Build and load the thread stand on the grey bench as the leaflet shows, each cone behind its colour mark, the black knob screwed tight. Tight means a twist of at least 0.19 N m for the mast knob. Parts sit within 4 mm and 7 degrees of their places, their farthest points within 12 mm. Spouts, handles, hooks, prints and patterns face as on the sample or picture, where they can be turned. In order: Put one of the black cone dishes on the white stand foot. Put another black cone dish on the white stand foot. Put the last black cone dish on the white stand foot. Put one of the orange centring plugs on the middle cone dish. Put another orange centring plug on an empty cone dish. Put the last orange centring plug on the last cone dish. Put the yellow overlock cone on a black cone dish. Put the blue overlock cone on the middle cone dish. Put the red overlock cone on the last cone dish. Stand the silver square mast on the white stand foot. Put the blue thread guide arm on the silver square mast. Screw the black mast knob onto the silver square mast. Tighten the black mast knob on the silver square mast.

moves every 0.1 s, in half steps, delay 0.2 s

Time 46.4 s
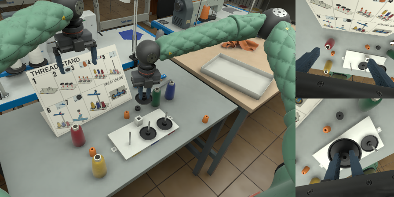C542 R509645411500600500596500528022e631566442 L448607407500600500580500559110e408571288

R468516400e419500494
R471520406e417504492
R476526422e427510493
R484526441
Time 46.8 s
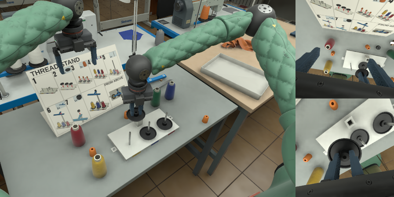C542 R501649389500600500596500528022e615563440 L448607407500600500580500559110e408571288

R491524465
R497516484
R502508494
hold
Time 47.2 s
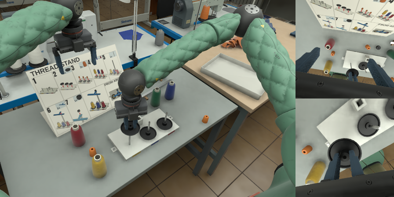C542 R498655379500600500596500528022e603564439 L448607407500600500580500559110e408571288

R502498500
hold
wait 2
R504498502
hold
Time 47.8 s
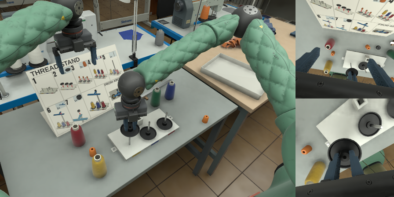C542 R497655378500600500596500528022e602565439 L448607406500600500580500559110e408571288

R504498502
hold
hold
hold
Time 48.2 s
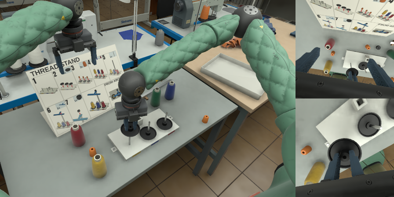C542 R498656379500600500596500528022e603565439 L448607407500600500580500559110e408571288

R502504498
R500512498
R500514498
R502510500
R502510500
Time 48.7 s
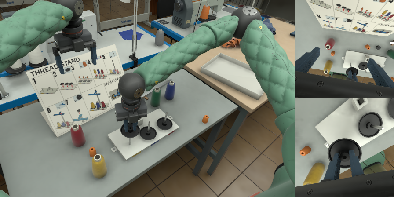C542 R498658379500600500596500528022e602566439 L448607406500600500580500559110e408571288

R502514498
R502530498e484524503
R502548500e482530505
R504558500e483538507
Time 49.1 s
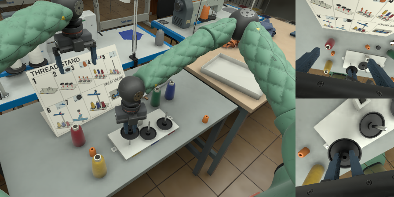C542 R498661379500600500596500528022e601568440 L448607406500600500580500559110e408571288

R504562498e481544507
R502554498e480542505
R502544500e484536505
R502528500e488526503
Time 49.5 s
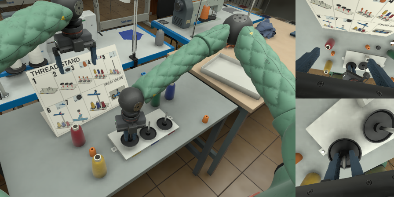C542 R498674379500600500596500528022e598573441 L448607407500600500580500559110e408571288

R504518500
hold
R502498500
hold
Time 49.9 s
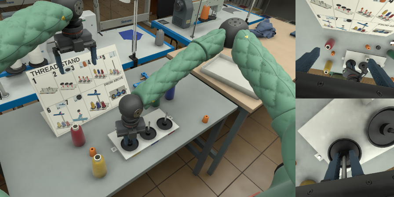C542 R498680379500600500596500528022e596578442 L448607406500600500580500559110e408571288

hold
R502498500500500500530
hold
hold
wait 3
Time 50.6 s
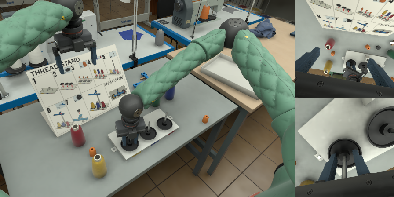C542 R498680379500600500596500528047e596578442 L448607407500600500580500559110e408571288

R502492500
R502480502
R499464516
R497450538
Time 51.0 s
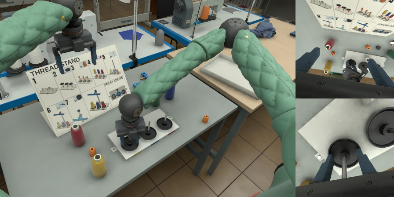C542 R498679379500600500596500528052e596578442 L448607407500600500580500559110e408571288

R493448563
R490458579e535492505
R487468593
R485476599
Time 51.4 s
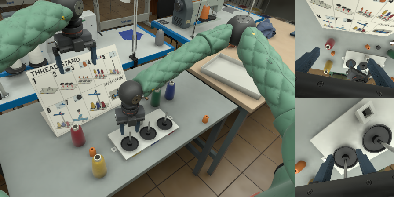C542 R496670389500600500596500528052e602574442 L448607406500600500580500559110e408571288

R485486599
R485494595e508516505
R488504581
R491514565
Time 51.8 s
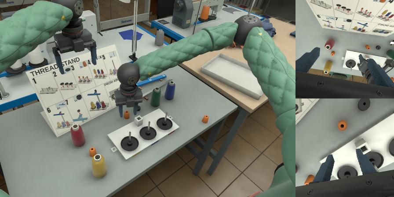C542 R493666409500600499596500528052e609574443 L448607407500600500580500559110e408571288

R495520540
R497518518
R500512504
hold
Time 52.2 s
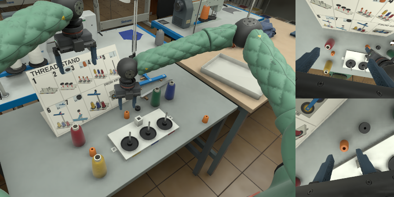C542 R491670422500600499596500528052e611577444 L448607407500600500580500559110e408571288

hold
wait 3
R500498498
hold
hold
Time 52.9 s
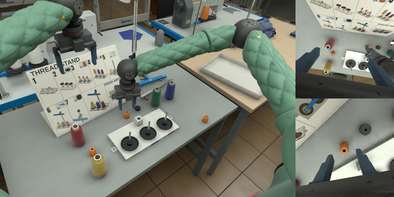C542 R491671422500600500596500528052e611578444 L448607407500600500580500559110e408571288

hold
R502508498
R502520496
R502536498
R500544500
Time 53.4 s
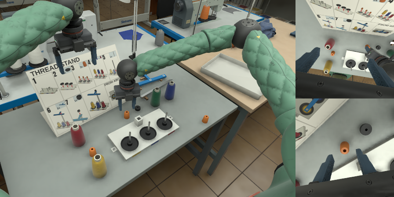C542 R491672422500600500596500528052e610579444 L448607407500600500580500559110e408571288

R502544500
R502534498e482522501
R502520498
R502512498
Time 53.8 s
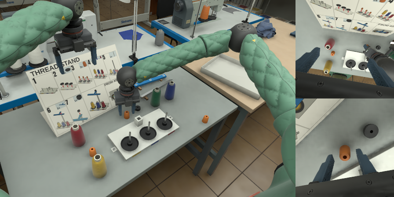C542 R491681422500600500596500528052e608584445 L448607407500600500580500559110e408571288

hold
R500500500
hold
hold
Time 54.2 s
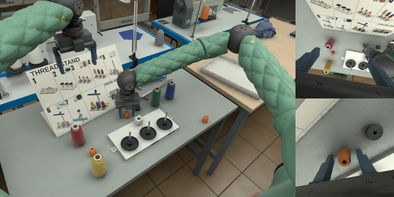C542 R491684421500600500596500528052e608585445 L448607407500600500580500559110e408571288

R502498498500500500471
hold
hold
R502496500
hold
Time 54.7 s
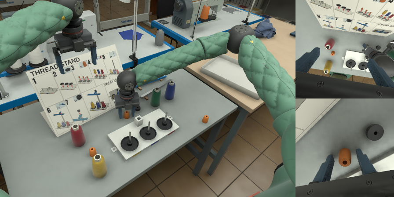C542 R491685421500600500596500528046e607585445 L448607407500600500580500559110e408571288

hold
R502496498500500500496
R502484498
R504466496
R511440489
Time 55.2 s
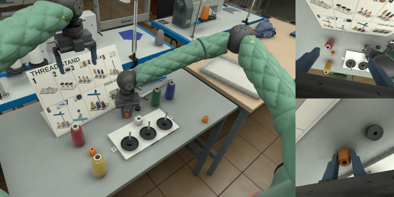C542 R491684422500600500596500528027e608585445 L448607407500600500580500559110e408571288

R521420480
R533412465e526458494
R547416452
R558426441
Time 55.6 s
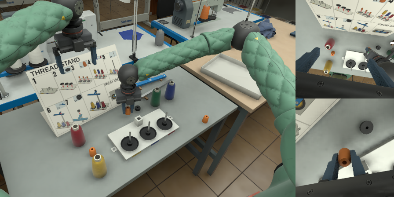C542 R493674419500600500596500528027e611579445 L448607407500600500580500559110e408571288

R565440435
R567454433e536478495
R565462431e534480495
R558480439e526492498
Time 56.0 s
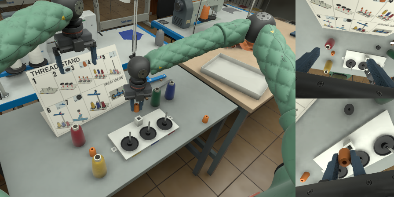C542 R504658408500600500596500528027e621570443 L448607406500600500580500559110e408571288

R547498452e516504501
R526512472
R511516487
R504510494
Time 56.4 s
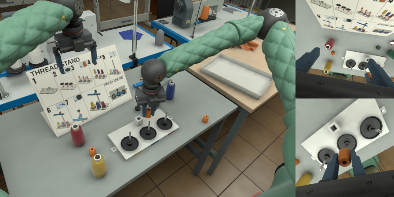C542 R516654395500600500596500528027e629566442 L448607406500600500580500559110e408571288

hold
R502498498
hold
hold
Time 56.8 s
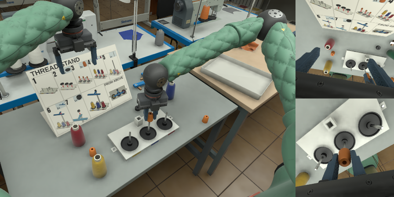C542 R517656394500600500596500528027e629567442 L448607407500600500580500559110e408571288

R502504498
R502512498
R502512498
R500510498
